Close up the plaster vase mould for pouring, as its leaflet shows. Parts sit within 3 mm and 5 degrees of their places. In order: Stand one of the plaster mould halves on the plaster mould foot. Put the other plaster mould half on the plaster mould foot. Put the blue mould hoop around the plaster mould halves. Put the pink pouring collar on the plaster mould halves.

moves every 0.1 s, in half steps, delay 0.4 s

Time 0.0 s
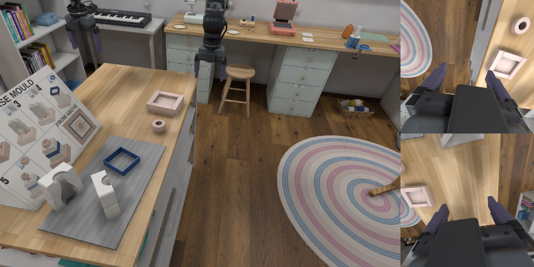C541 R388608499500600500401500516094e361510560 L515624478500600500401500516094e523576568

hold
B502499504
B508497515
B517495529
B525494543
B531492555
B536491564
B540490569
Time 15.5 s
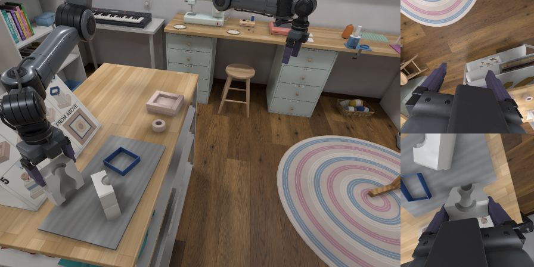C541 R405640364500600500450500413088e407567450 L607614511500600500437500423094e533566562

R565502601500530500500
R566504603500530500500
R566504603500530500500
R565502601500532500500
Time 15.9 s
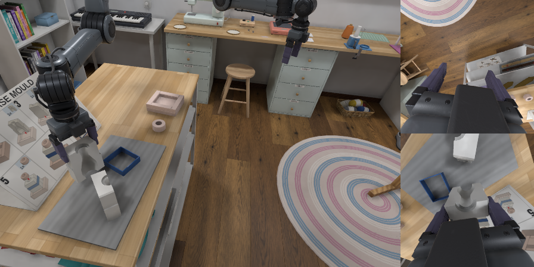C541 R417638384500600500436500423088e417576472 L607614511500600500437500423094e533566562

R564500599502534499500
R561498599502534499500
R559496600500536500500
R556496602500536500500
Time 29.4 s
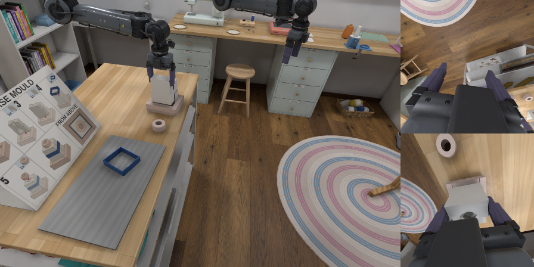C541 R465637489500600500404500527088e376568495 L607614511500600500437500423094e533566562

hold
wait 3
R503500500
hold
hold
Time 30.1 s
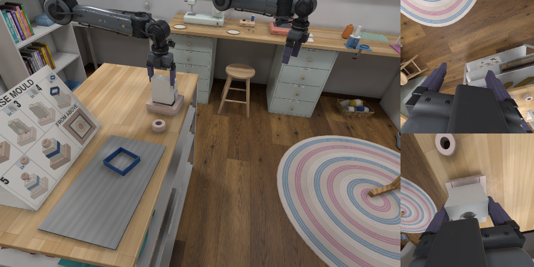C541 R465637489500600500404500527088e376568494 L607614511500600500437500423094e533566562

hold
R502506506
R505514511
R506518508
R502520503
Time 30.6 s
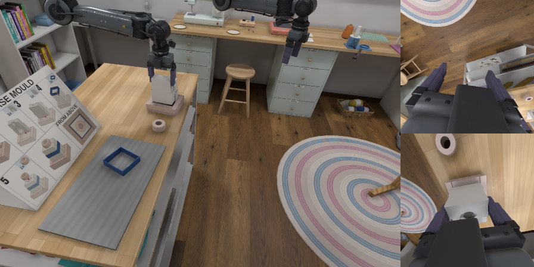C541 R465638489500600500404500527088e377568494 L607614511500600500437500423094e533566562

R501522502
R501520502
R500510500
hold
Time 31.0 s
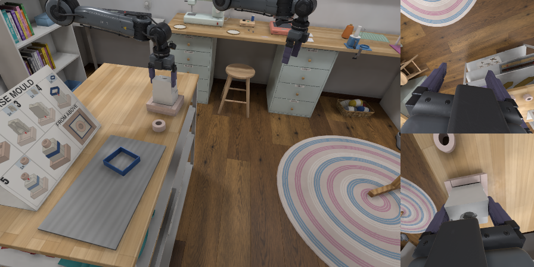C541 R466641491500600500404500527088e378569494 L607614511500600500437500423094e533566562

hold
R501504502500500500510
hold
hold
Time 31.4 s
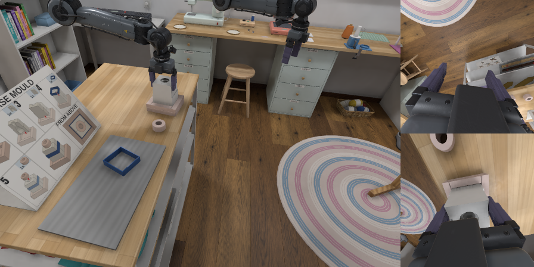C541 R466645491500600500404500527088e379569496 L607614511500600500437500423094e533566562

hold
hold
hold
hold
hold
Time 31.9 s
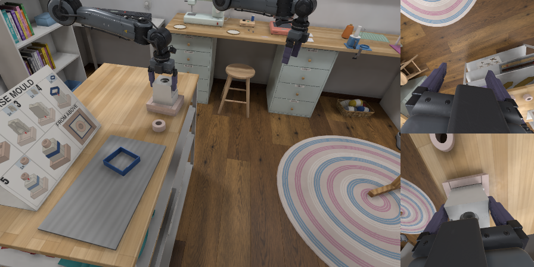C541 R466645491500600500404500527094e379569496 L607614511500600500437500423094e533566562

R500490500
R500478500
R499466498
R499460496500498500500
R496466481500492500500
R488478459500486500500
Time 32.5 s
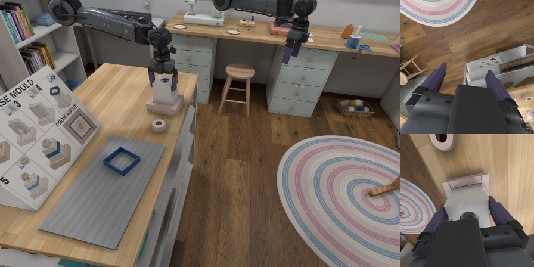C541 R466644491500600500404500527094e379569496 L607614511500600500437500423094e533566562

R478492435500476500500
R473502414500468500500
R469510402500462500500
R467518398500460500500
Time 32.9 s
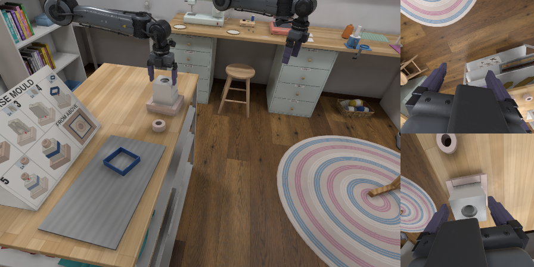C541 R466637489500600500403500524094e377568493 L607614511500600500437500423094e533566562

R466524401498458501500
R469526402498456501500
R469528402500456500500
R470532406500456500500
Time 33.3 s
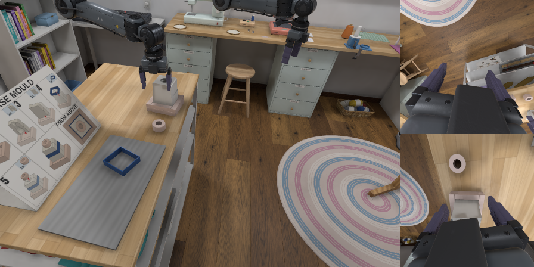C541 R460636471501600500400501502094e380567512 L607614511500600500437500423094e533566562

R470534406498454501500
R470532403497456500500
R469530402499458498500
R470530403500458500500
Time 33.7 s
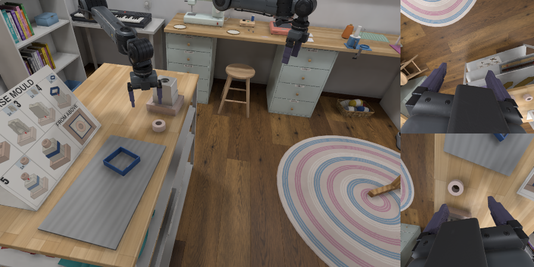C541 R452642450500600501405501469094e398572520 L607614511500600500437500423094e533566562

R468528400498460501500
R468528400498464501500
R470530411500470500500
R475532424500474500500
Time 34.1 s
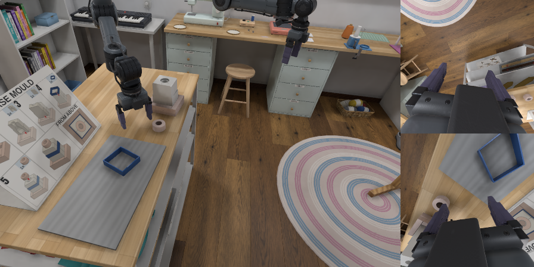C541 R446650429501600501421501439094e410577508 L607614511500600500437500423094e533566562

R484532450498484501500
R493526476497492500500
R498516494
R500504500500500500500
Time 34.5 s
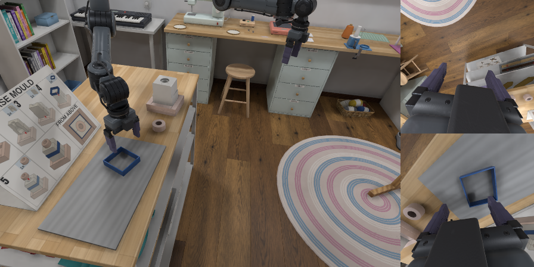C541 R439656408500600501441501420094e412578488 L607614511500600500437500423094e533566562

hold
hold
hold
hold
